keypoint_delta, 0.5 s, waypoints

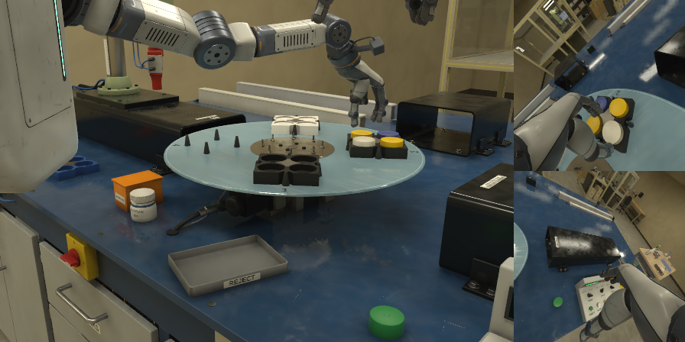R 133 5 602, 0 100 0, 100 0 0, 96, tips 15 -12 123, 21 106 124, 4 106 125, -13 107 122, -28 104 102. L 245 236 1075, 0 100 1, -79 1 -61, 59, tips 15 -10 124, 24 -83 125, 6 -84 125, -10 -40 66, -21 -39 60. Camera 460, 0 32 95, 100 0 0

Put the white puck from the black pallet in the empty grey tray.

R500500500 L500545504500501496506499503t500500500i500500500m500500500r500500500l500500500
